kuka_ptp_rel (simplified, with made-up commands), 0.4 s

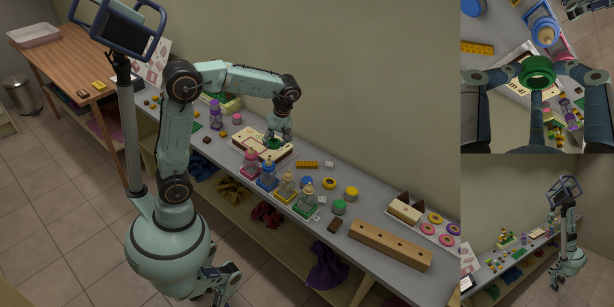R joints 23 -1 105 14 72 -146, 362 -99 219, 0 18 -98, -47 87 16, 46, tips 0 -31 146, 28 15 146, -26 14 146. Torso joints 215. Base. Camera -340 -722 1001, 46 59 -67, 76 -65 -5

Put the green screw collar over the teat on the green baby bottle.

PTP_REL {A1 12.96, A2 6.31, A3 -6.84, A4 0.20, A5 4.11, A6 -14.97}
GRIP(30.8)
